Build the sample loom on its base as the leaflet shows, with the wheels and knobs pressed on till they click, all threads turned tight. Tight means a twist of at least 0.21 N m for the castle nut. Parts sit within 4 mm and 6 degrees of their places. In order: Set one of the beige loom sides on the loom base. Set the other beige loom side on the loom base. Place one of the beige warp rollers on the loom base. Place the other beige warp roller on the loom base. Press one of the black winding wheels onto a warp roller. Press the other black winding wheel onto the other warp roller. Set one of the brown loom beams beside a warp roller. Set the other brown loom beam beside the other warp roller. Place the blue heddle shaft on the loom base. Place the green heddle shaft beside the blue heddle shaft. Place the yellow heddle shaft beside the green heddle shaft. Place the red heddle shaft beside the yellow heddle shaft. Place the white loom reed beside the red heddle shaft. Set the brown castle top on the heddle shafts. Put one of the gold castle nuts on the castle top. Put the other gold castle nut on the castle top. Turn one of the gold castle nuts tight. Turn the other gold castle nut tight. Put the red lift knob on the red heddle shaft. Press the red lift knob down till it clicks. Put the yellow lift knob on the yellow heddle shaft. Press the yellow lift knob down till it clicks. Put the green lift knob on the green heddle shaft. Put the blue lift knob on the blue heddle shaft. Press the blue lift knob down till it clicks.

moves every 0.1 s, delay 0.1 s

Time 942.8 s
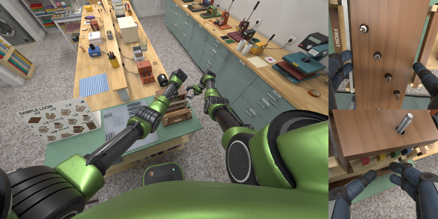C559 R550690408439575524494465594020t500481645i512518646m488518646e567619328 L517673399497600499469500595101t500559645i512442647m488442646e482612306

R510484500507494502500 L482479492503496500500t500487500i500512500m500513500
R514479498516488506500 L461474485505492501500t500487500i500512500m500513500
R514477495525481508500 L442473478506489502500t500498500i500501500m500502500
R513475489532475510500 L425478473506486503500t500494500i500506500m500507500
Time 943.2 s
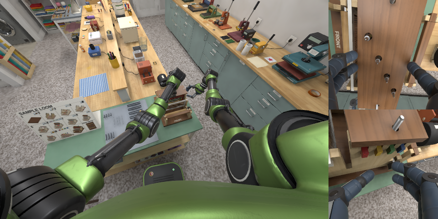C559 R552687408436572526490459591028t500477645i512522646m488522646e568620327 L513669397497600501466498594082t500549645i512450646m488450646e480618303

R511473483536472510500 L416481470506486504500t500492500i500507500m500507500
R506472476537469509500 L412483469506486504500t500497500i500503500m500504500
R501472470537467507500 L411484468507486504500t500492500i500508500m500509500
R490474465535464504500 L411485467507486503500t500488500i500512500m500512500
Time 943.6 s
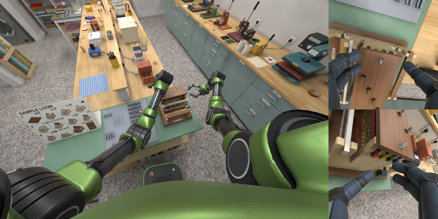C558 R556678404420553527472426562030t500476645i512523646m488523646e571630318 L487662389493599509452489587069t500543645i512456647m488457646e469633293

R479478461532461500500 L411485466508487503500i500512500m500512500
R461483462528459495500 L411486466508487503500t500488500i500512500m500512500
R445488464524458491500 L411486465509487503500t500495500i500511500m500510500
R431493467521459487500 L412486465509487503500t500495500i500505500m500505500
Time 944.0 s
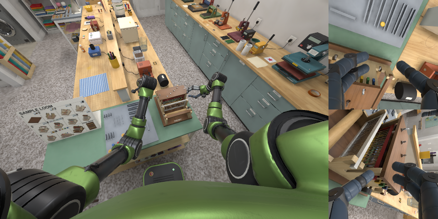C558 R551672395412546513458413525030t500476645i512523646m488523646e568638309 L463658381489598515442482579045t500531645i512468647m488469646e457643282

R422497467519461485500 L412486465509487502500t500496500i500505500m500504500
R418500465518464485500 L413486464509487502500t500495499i500503499
R417502463517466485500 L414486463510487502500t500498500i500503500
R418504460517468486500 L415486462511487503500t500496499i500503499m500503499
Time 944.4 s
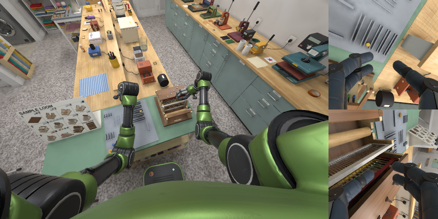C558 R527671383422561486442421480030t500476645i512523646m488523646e557642304 L434654369485596524431472567031t500524645i512476646m488476646e449649272

R419506459517470487500 L415486462511487503500t500501500i500499500m500500501
R419509457517471488500 L415487462511487503500t500501500i500500501m500500501
R420511457518471488500 L416487461511487503500i500500501
R421515457519470488500 L416487460512487503500
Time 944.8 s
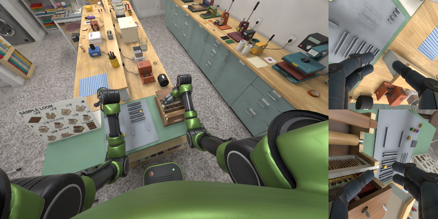C558 R505673372436573476443434452030t500476645i512523646m488523646e546646296 L411650360480593531424465555030t500524645i512476646m488477647e442653261

R422518457519468488500 L417487460512487503500
R422522457520466489500 L420487460512487503500
R423524458520465490500 L424487461512488504500
R423526459520463491500 L435489466511489504500
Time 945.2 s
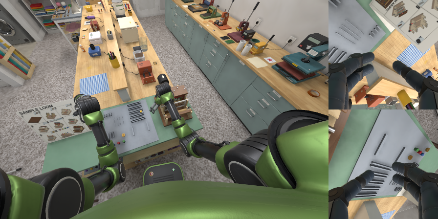C558 R479679358458587474459456420030t500476645i512523646m488523646e537649288 L382646347472587540418456538030t500524645i512477647m488477647e439654253

R424528460519462492500 L449491472509491503500
R424529459518461493500 L467494481506494502500
R425530459517460494500
R425530459517459495500
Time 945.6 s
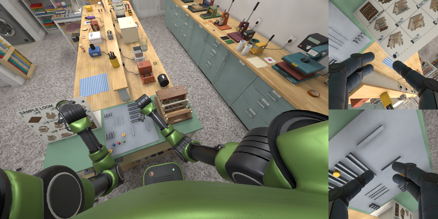C558 R456688346476595478492476403030t500476645i512523646m488523646e529649282 L367644340466583545417451526030t500524645i512477647m488477647e438655249

R426531459516458495500
R427532458516456495500
R430533458515455495500
R438533461514456496500
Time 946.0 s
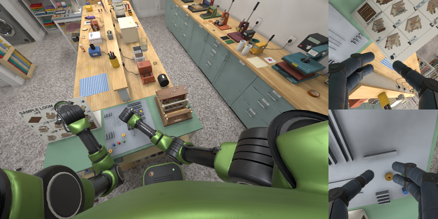C558 R433698334491599487534491407030t500476645i512523646m488523646e519646279 L366643339465582545417451525030t500524645i512477647m488477647e437655249

R448531466513460496500
R464528476510468497500
R479525485507478498500
R491518493504487499500
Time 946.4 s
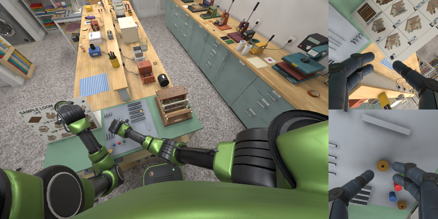C558 R418708325499600498569499428030t500476645i512523646m488523646e510642277 L366643339465582545417451525030t500524645i512477647m488477647e438655249

hold
hold
hold
hold
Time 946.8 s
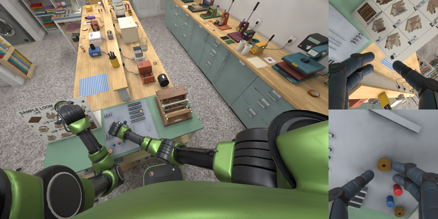C558 R416712324500600500574500433030t500476645i512523646m488523646e507641277 L366643339465582545417451525030t500524645i512477647m488477647e438655249

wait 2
R502499500 L502499500
R503500501 L504499500
hold
R502500501 L504499500
hold
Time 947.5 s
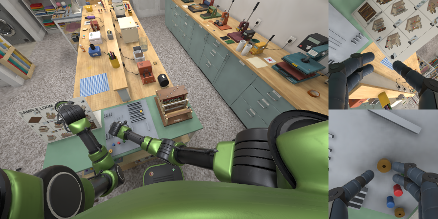C558 R417712324500600500575500433030t500476645i512523646m488523646e508641277 L366643339465582545417451525030t500524645i512477647m488477647e438655249

hold
L501499499
hold
R502500499
R502505499
R502512499499501500500
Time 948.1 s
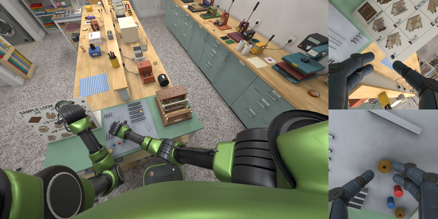C558 R417712324500600500575500433030t500476645i512523646m488523646e508641277 L366643340465582545417451525030t500524645i512477647m488477647e438655249

R502518500
R502519500
R501514500
R501508499
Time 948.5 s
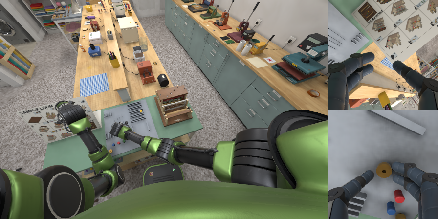C558 R417716324500600500574500433030t500476645i512523646m488523646e506640278 L366643340465582545417451525030t500524645i512477647m488477647e438655249

hold
Rt500503500i500498500m500497500
Rt500504500i500496500m500496500
Rm500496500
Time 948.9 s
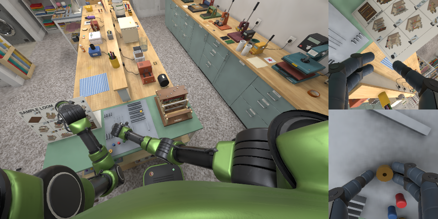C558 R417718325500600500574500433029t500476645i512522646m488522646e506640278 L366643340465582545417451525030t500524645i512477647m488477647e438655249

Rt500505500i500496500m500496500
Rt500505500i500496500m500496500
Rt500505500i500496500m500496500
Rt500503500i500496500m500496500
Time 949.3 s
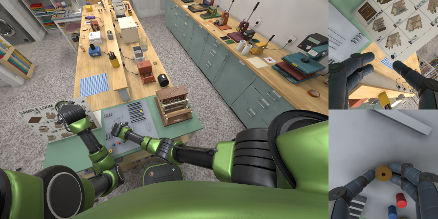C558 R417718325500600500574500433021t500479646i512518646m488517646e506640278 L366643340465582545417451525030t500524645i512477647m488477647e438655249

Rt500504499i500499500m500499500
Rt500510496i500495498m500494498
Rt500517493i500490496m500490496
Rt500518492i500488495m500488495
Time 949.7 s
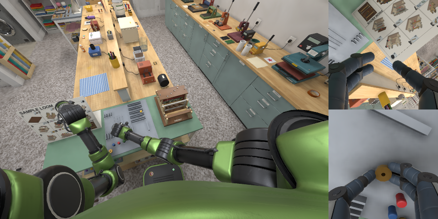C558 R417718325500600500574500433018t500481645i512517646m488516646e506640278 L366643340465582545417451525030t500524645i512477647m488477647e438655249

Ri500488495m500488495
Rt500516494
hold
Ri500488496
hold
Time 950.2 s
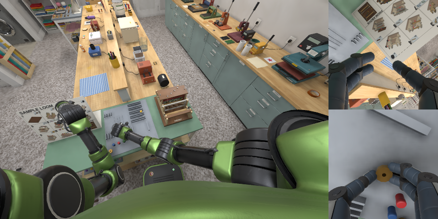C558 R417719325500600499574500433016t500482644i512516646m488515646e506640278 L366643340465582545417451525030t500524645i512477647m488477647e438655249

hold
R506487502500502500500
R512475505500506501500
R526463515499512501500
R542458524499518500500
R556458532499521499500
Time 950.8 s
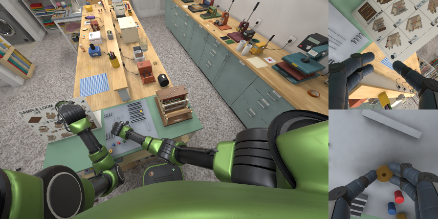C558 R420713326499600499571500429016t500482644i512517646m488516646e510642277 L367643340465582545417451525030t500524645i512477647m488477647e438655249

R564459536499522498500
R569460538499522498500
R572461539500522498500t500514495i500487495m500487495
R573462538500522498500
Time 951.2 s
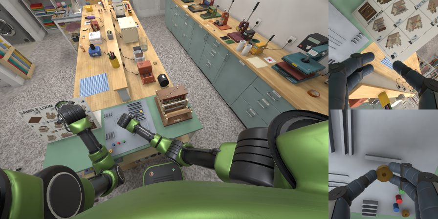C558 R437701336500600498553499415016t500483644i512517646m488516646e520647277 L366643340465582545417451525030t500524645i512477647m488477647e438655249

R573463538500522498500
R574463537500521498500
R575463537500521498500
R575463536500521499500
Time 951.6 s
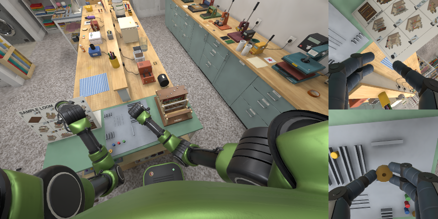C558 R458690348500600498533498406017t500482645i512516646m488515646e529650277 L366643340465582545417451525030t500524645i512477647m488477647e438655249

R575464536500520499500
R575465536500520499500
R575465538500520498500
R574467540500520498500
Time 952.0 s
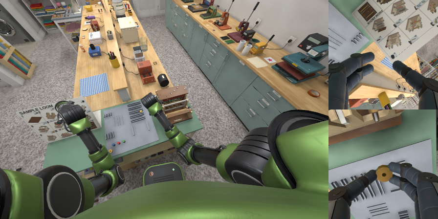C558 R481679359500600498512498401017t500482645i512516646m488515646e534651279 L366643339465582545417451525030t500524645i512477647m488477647e437655249

R573469542500519498500
R572472546501518499500
R571475550501518499500
R569478553502517499500
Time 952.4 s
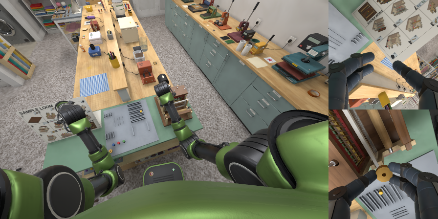C558 R500671370501600497494497400017t500482645i512516646m488515646e537649286 L366643339465582545417451525030t500524645i512477647m488477647e437655249

R568480556502517499500
R566482557502516499500
R565483557502516500500
R560484554502516500500
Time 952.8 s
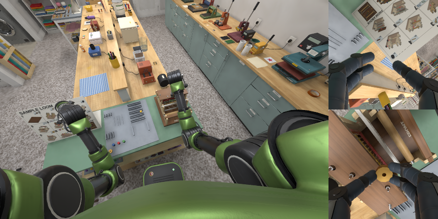C558 R520664387501600498476498403017t500482645i512516646m488515646e541645298 L366643339465582545417451525030t500524645i512477647m488477647e437655249

R554487548502515501500
R540495535501512500500
R527504522501509500500
R514507511
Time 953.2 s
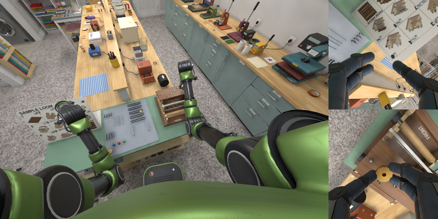C558 R539660404500600499459499409017t500482645i512516646m488515646e545638310 L366643339465582545417451525030t500524645i512477647m488477647e437655248

R507505504501503500500
hold
hold
hold
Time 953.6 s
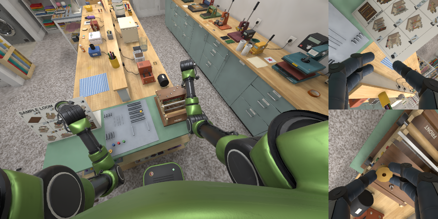C558 R543662407500600500455500411017t500482645i512516646m488515646e546637312 L366643339465582545417451525030t500524645i512477647m488477647e437655248

hold
R500499499i500486494
R499499498
hold
hold
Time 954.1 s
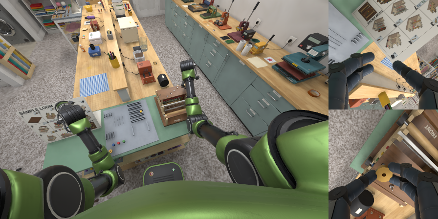C558 R543662407500600500455500411016t500482645i512516646m488515646e546637312 L366643339465582545417451525030t500524645i512477647m488477647e437655248

hold
hold
R501507500498500501500
R501514501
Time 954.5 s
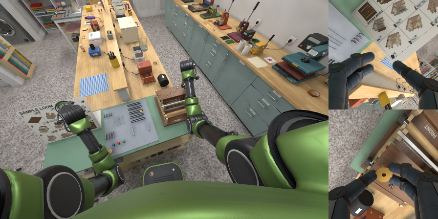C558 R543662407500600500455500411016t500482645i512516646m488515646e546637311 L366643339465582545417451525030t500524645i512477647m488477647e437655248

R501517501497500501500
R501515501
R501509500
hold
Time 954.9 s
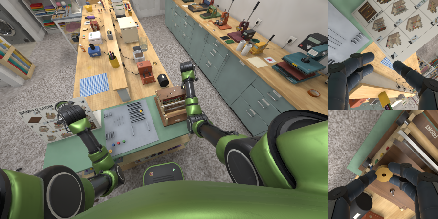C558 R543667408499600497455497411016t500482645i512516646m488515646e546637312 L366643339465582545417451525030t500524645i512477647m488477647e437655248

hold
hold
hold
R500502499
R500505499
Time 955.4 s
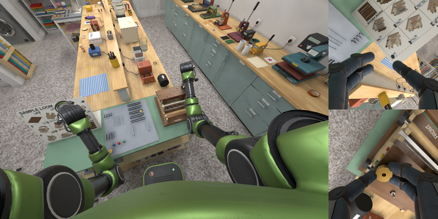C558 R543667408499600497455497411016t500482645i512516646m488515646e546637312 L366643339465582545417451525030t500524645i512477647m488477647e437655248

hold
hold
hold
hold
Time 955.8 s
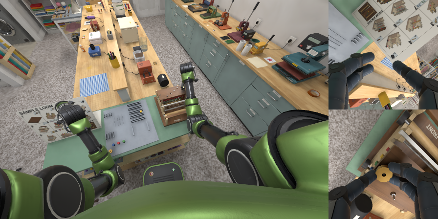C558 R543669408499600497455497411016t500482645i512516646m488515646e546637312 L366643339465582545417451525030t500524645i512477647m488477647e437655249

R501501499500517500500
R501501499500535500500
R501501498501550500500
R501501498501557500500
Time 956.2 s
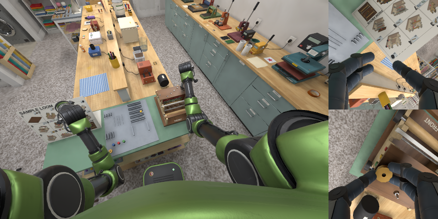C558 R543669408498600497444497417016t500482645i512516645m488515646e545636313 L366643339465582545417451525030t500524645i512477647m488477647e437655249

R501500498501559499500
R502500498500560499500
R502500498500560499500
R502500497500558499500
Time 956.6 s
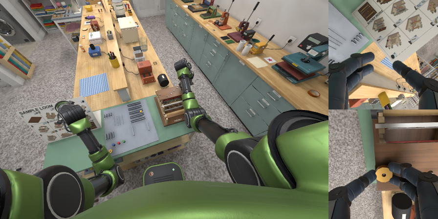C558 R543669408497600499405497470016t500482645i512516645m488515646e543631318 L366643339465582545417451525030t500524645i512477647m488477647e437655249

R502500497500543499500
R501500498499526499500
hold
R501500498
